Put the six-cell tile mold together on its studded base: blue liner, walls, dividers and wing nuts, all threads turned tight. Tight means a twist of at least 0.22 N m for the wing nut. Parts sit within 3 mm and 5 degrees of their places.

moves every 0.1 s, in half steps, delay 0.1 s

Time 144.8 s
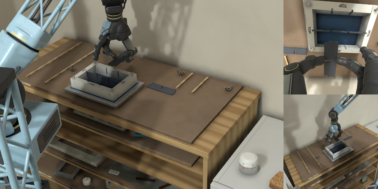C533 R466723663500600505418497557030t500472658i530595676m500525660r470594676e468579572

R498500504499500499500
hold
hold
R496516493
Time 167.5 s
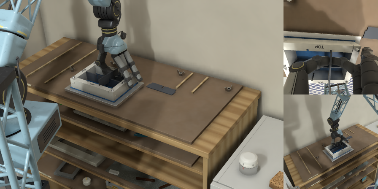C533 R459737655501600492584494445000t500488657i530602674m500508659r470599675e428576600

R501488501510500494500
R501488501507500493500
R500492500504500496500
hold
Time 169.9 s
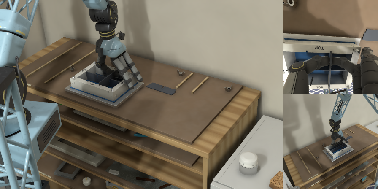C533 R460739656506600498583494445000t500488657i530602674m500508659r470598675e425574599

R499510499e508506501
R499506499
R500504500
hold
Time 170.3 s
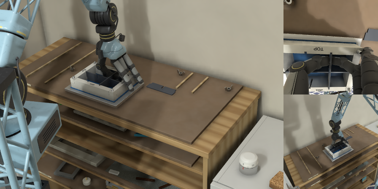C533 R460741656506600498583494445000t500488657i530603673m500508659r470598675e426575600

hold
R500504500
Rt500511493i500503499m500482489
R500504500t500504498i500501499m500493497
Rt500499500i500499500m500499500
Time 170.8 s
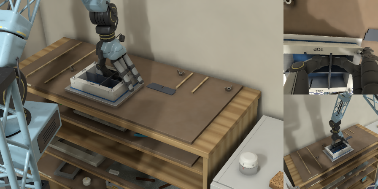C533 R460741656506600498583494445000t500488657i530604673m500508659r470598675e426576600

Ri500497502m500501500
Rt500499499i500497502
Ri500497502m500500499
Rt500497499i500501500m500503499r500503498
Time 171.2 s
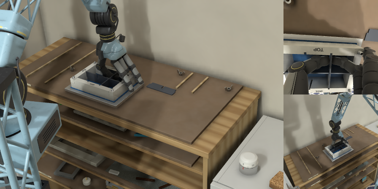C533 R460742656506600498583494445001t500486657i530602674m500510660r470598675e427576600

Rt500494500i500507496m500507499r500511494
Rt500494501i500516489m500507500r500516490
Rt500497501i500523482m500504500r500515490
Rt500500501i500514489r500512491
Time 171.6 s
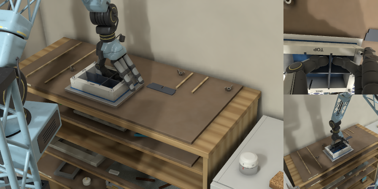C533 R460742656506600498583494445011t500481657i530608670m500515659r470608670e427576600

Rm500501501r500511491
Ri500503498r500508493
Rt500501500r500506495
Ri500502498
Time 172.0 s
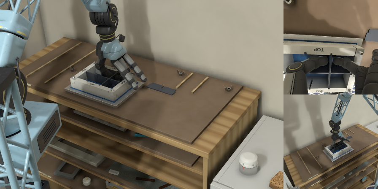C533 R459742656506600498583494445012t500481658i530622659m500516660r470622659e426576600

R500494500t500499500m500503501
R500466500t500495500i500502498m500508501
R503438497500504500500t500491500m500511500
R522438494503522500500t500489500m500510500
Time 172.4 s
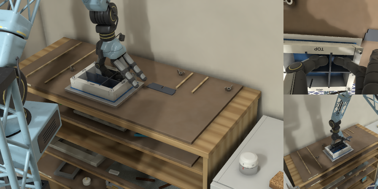C533 R460739656506600498583494445016t500480658i530622660m500519661r470625657e426574599

R543460491504544502500t500488501m500510499
R560484490503562503500t500489500m500509500
R567494489503570503500
R567498489501574501500m500503500e519514510
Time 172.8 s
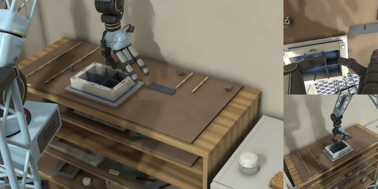C533 R467730654505600499565496424041t500467658i530623659m500531660r470625657e425570594

R569500487501574501500t500498500
R572500487501572501500
R572500487501572501500
R569500487501572501500
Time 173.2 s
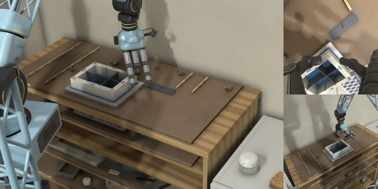C533 R482730651502600499516498401048t500463658i530623659m500534660r470625657e429573596

R569502487501574501500
R562504488500574500500
R555510489500568500500
R542534493500546500500
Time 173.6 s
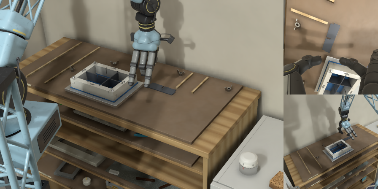C533 R496730649500600499462499408048t500463658i530623659m500534660r470625657e432578600

R533552495500524500500e533540519
R520542496
hold
hold
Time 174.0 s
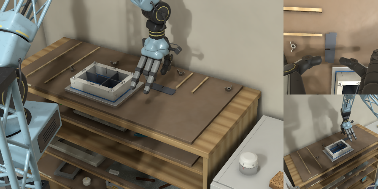C533 R504738647499600498441498419048t500463658i530623659m500534660r470625657e437585604

R497500500500500500500
hold
R500504500
R500524500
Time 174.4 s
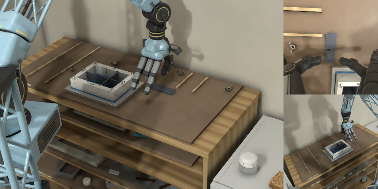C533 R503738647499600498441498419048t500463658i530623659m500534660r470625657e437585604

R501548501
R503552503500502500500
R501540501
R500528500
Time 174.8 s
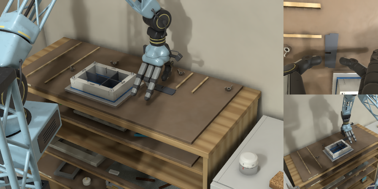C533 R504746648499600498441498419048t500463658i530623659m500534660r470625657e440590607

R499524499
R500514500
Rt500501501i500502498m500498500
Rt500505501m500495501
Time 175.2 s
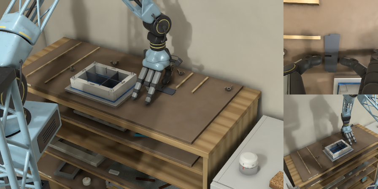C533 R504750648499600499441499419048t500464657i530623659m500534659r470625657e441592608

Rt500508501m500491501
Rt500511501m500490501
Rt500502501i500502498m500497500r500499501
Rt500503500i500499501m500496499r500494505
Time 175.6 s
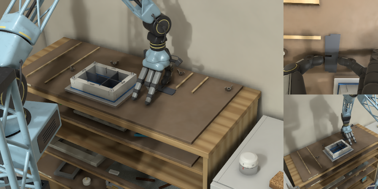C533 R504750648500600499441499419035t500469657i530622659m500527659r470625657e441592608

Rt500503499i500494505m500494497r500493506
R499508499i500491507m500494498r500493506
Rt500502501m500497500r500492506
Ri500494504r500492506
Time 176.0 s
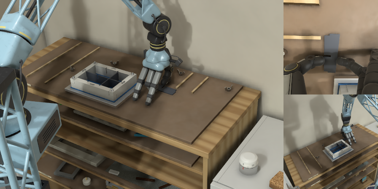C533 R504750648499600499441499419031t500471656i530619662m500525659r470620661e441593608

Rt500503500i500495504m500497499
R499502499i500494504m500496499r500493505
R499472499t500504500i500493505m500495499r500493505
R499436499i500495504m500494498r500492505
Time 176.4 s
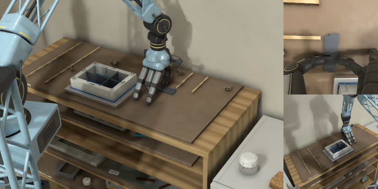C533 R504750648499600498441498419030t500471657i530616664m500525659r470616664e441593608

R494410500t500505498i500493505m500493497r500493505
R479408497500494500500t500506498m500492497r500492505
R448432495499470501500i500497502r500493504
R414460493499444501500i500498501r500496502e467442460
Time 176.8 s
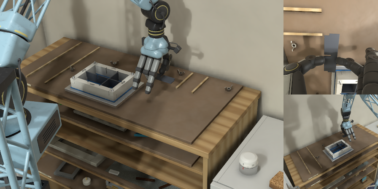C533 R502734647499600499442498418030t500472658i530608670m500525660r470606671e434582603

R392480489499430501500r500496502e468446461
R384488490500428503500i500498501r500496502e464452465
R382490490500428503500i500497502e461458468
R380492488500428503500e462462469
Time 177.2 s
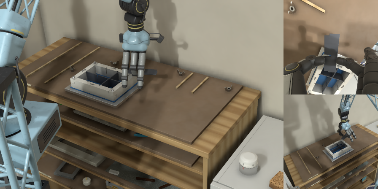C533 R481728646499600498484498401030t500472658i530605672m500525660r470600674e427571595

R380490488500428503500r500497501e464464471
R380490488500428503500e465468472
R380490488500428503500i500501499r500498501e466470474
R380490488498428504500e468474475
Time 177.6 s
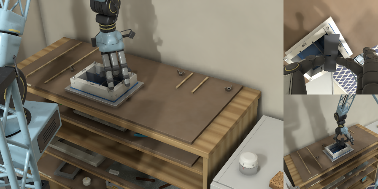C533 R456726643500600498537498407030t500472658i530603673m500525660r470596676e418563588

R382492490498430504500e470478478
R390492490500434503500i500498501r500499500e471482480
R430494493499458501500e484488488
Ri500497502r500499500e496496496
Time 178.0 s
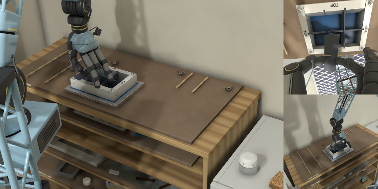C533 R431724641500600497578499438030t500472658i530604673m500525660r470595676e411558583

hold
hold
R504514507
R509528516i500501499
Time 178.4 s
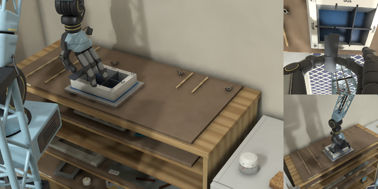C533 R428724641500600496582498443030t500472658i530601674m500525660r470594676e411557583

R514536522
R514532522
R509526513i500498501
R505522506
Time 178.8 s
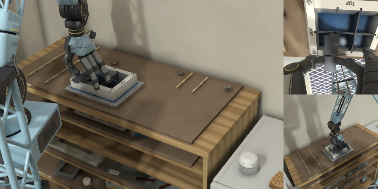C533 R430730645499600496582498443030t500472658i530602674m500525660r470594676e413562589

R501520501
R500516500500498500500t500504498m500494497
R500510500t500501499i500501500m500498499
Rt500499500m500501500
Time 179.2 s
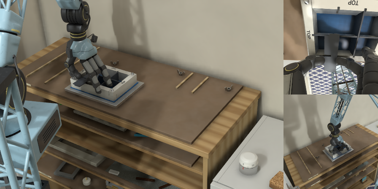C533 R431734646499600496582498443030t500472658i530600675m500525660r470594676e414565593

hold
Rt500498501m500501500
Rm500502500
Rt500495501m500503500
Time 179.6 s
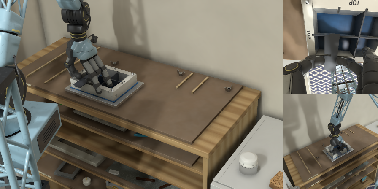C533 R431735646499600496583499444031t500472657i530601674m500526660r470594676e415565592

Rt500490501i500508495m500507500r500510495
Rt500488501i500510494m500507500r500519489
Rt500489501i500517488r500520488
Rt500491501i500513490r500519487
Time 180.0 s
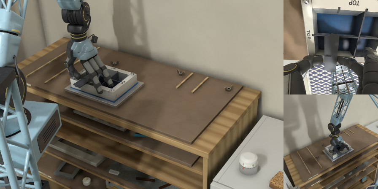C533 R431735646499600496583499444043t500466657i530607671m500532660r470603672e415565593

Ri500509493r500513491
Rt500494502i500509492r500508494
Rt500495502i500509492r500504497
Rt500496502i500505496
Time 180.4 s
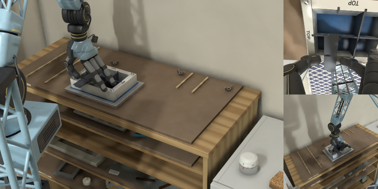C533 R431735646499600497583499444050t500461657i530618663m500534660r470623659e415565592

Rt500497502i500505496r500501499
Ri500505496
R497498500
R497476500t500498503r500502498
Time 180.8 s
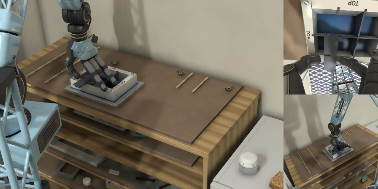C533 R431735646498600497583499444050t500461657i530623659m500534660r470623658e415565592

R497454497500496500500t500502501m500499500r500502498
R499454496504478504500t500508499m500495500
R501474492508458509500t500512499m500492500
R502492493511446512500t500513499m500489500
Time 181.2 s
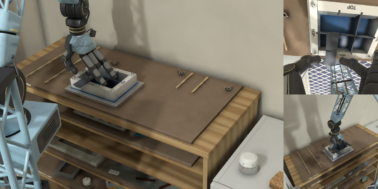C533 R430727645498600498586501449048t500462659i530625657m500533660r470623659e415561587

R500496494512444513500t500509499m500495500
R502496496513444512500t500506499m500495500
R502496496516444512500t500500499i500499501m500498499r500502498e579504462
R500498494518444511500t500498500i500500499m500499500
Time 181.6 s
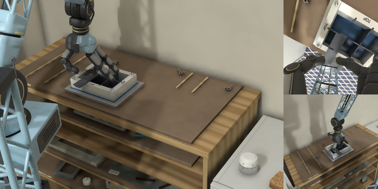C533 R430726644490599503599511488028t500473658i530625657m500524660r470622659e427560580

R502498493519444510500t500501500i500500499m500499500
R500498494521446508500t500500499i500500499m500498500
R502498496521444508500t500503499i500498502m500494498r500501499
R500498494522444507500t500502500i500500501m500501500r500504496e589524453
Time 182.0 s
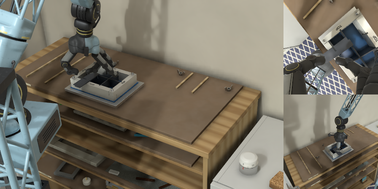C533 R430725643481598511594515530026t500473658i530624657m500522660r470621660e442561572

R500498494525444507500m500502500
R500498494527442506500i500501499m500503501
R502500493530440503500r500503497
R499500493532440503500
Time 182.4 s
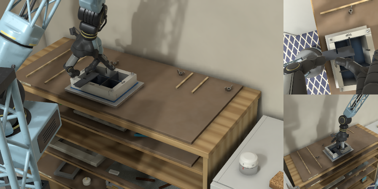C533 R430725642472594517572509568024t500475658i530624657m500522660r470621660e460567562

R501500492534442502500
R502500493534442502500r500503497
R500500494535442501500
R500500494538444498500r500503497
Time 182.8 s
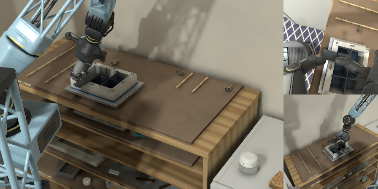C533 R430724641462589525536490593024t500475658i530625657m500523660r470620661e478577550

R499502493540446497500r500503497
R499502493540446497500r500503497
R500502494541446495500r500506494e579600430
R502502496543448494500
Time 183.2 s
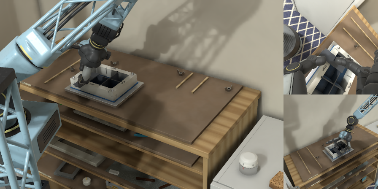C533 R430724640453583531496462593024t500475658i530625657m500523660r470618663e495592537

R499504496544450493500
R499504496547452493500
R499504496549454492500
R502504496547456490500
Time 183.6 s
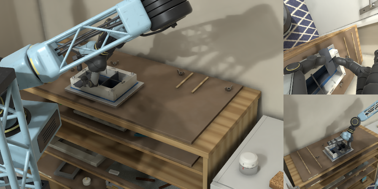C533 R430725639445574538462437568024t500475658i530625657m500523660r470619662e508614522

R498512494533468492500
R496526493517484495500
R498540494507494499500
R499550499
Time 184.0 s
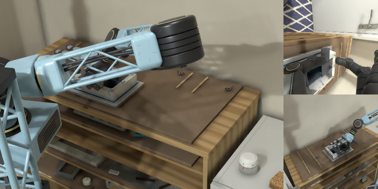C533 R430727638439568542445426539024t500475658i530625657m500523660r470619662e515633513

R500538500e505528506
R500516500
hold
hold
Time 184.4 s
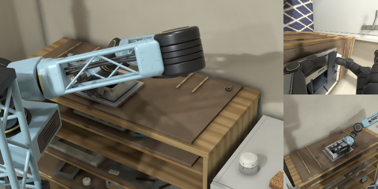C533 R429735638439567542445426538024t500475658i530625657m500523660r470619662e516640514

R497506503
R494510505500502500500
R494510508
R494508508
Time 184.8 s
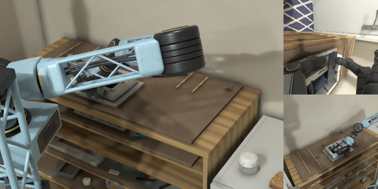C533 R429736638439567543445426538024t500475658i530625657m500523660r470619662e516639515

R491506508
R490502506
R490500506
R491500505
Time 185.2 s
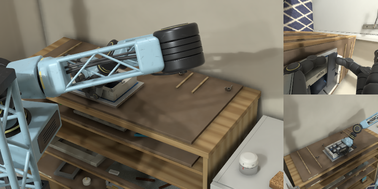C533 R427737640439567543445426538024t500475658i530625657m500523660r470619662e516639518

R490500506
R490500506
hold
R499498501
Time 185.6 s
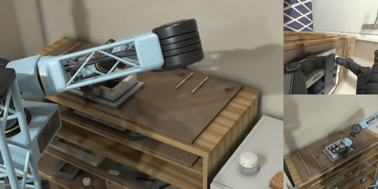C533 R425737641439567543445426538024t500475658i530625657m500523660r470619662e515638521

R500492500
R500486500
R500482500
R500482500
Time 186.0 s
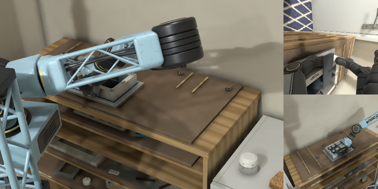C533 R425735642439567543445426538024t500475658i530625657m500523660r470619662e515637521

R500488500
hold
hold
Rt500502500m500498500
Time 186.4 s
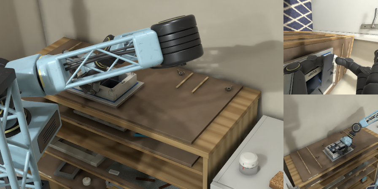C533 R425733642439567543445426538024t500475658i530625657m500523660r470619662e515635520

Rt500505500m500495500
hold
Rt500504500m500495500
Rt500503500m500495500
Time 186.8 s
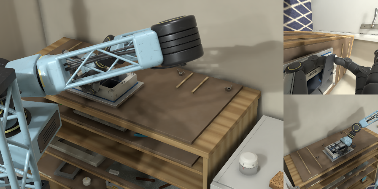C533 R425733642439567543445426538016t500479658i530625657m500518660r470619662e515636520

Rt500503500m500495500
Rt500504500m500495500
Rt500504500m500495500
Rt500504500m500495500
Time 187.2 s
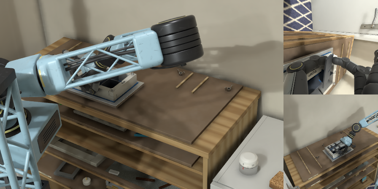C533 R425733642439567543445426538007t500482658i530625657m500513660r470619662e515636520

Rt500504500m500495500
Rt500505500m500496500
Rt500502498i500499501m500495497r500505495
Rt500507494i500495504m500486490r500502498
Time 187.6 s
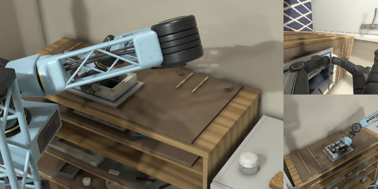C533 R425733642439567543445426538001t500486659i530625657m500510661r470619662e515636520

Rt500512490i500493506m500478483r500498501
Rt500513491i500492506m500478484r500495504
Rt500514492i500492506m500478485r500495504
Ri500492506r500497502
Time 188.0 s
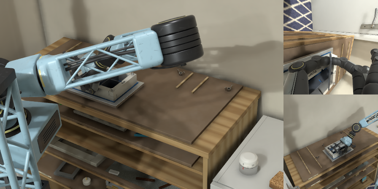C533 R425733642439567543445426538000t500487657i530617663m500508659r470612667e515636520

Ri500492505r500498502
Ri500492505m500477485r500498501
R500494500i500492505r500498501
R504466504i500492505
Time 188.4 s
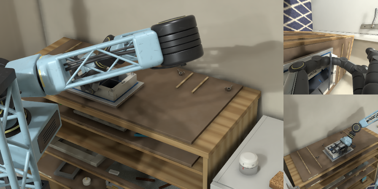C533 R425733642439567543445426538000t500487657i530607669m500508659r470608670e515636520

R511440509497500497500i500492504e494466490
R515450514490500485500i500492504e482430522
R516476518480500472500i500493503e468402560
R518492524475500463500e458398582
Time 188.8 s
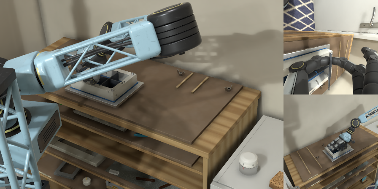C533 R428724643444573539440432542000t500487657i530598674m500508659r470603673e513628521

R524494527476500460500e448400592
R528496529474502459500e434394601
R529498530473502457500
R525498528473500457500
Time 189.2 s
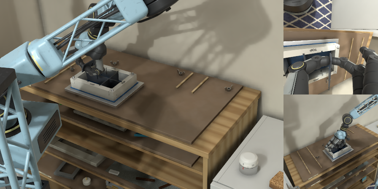C533 R433724649468591524425459553000t500487657i530595676m500508659r470603674e503607539

R523500525474500459500
R521512524480500465500
R521526524483500472500
R519524515490500482500
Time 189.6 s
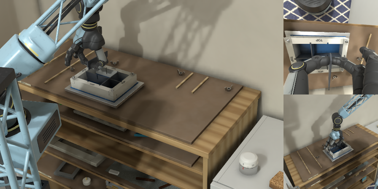C533 R438725654493599508419489557000t500487657i530595676m500508659r470603674e486592560

hold
hold
R499500499500500500500
Re506506498
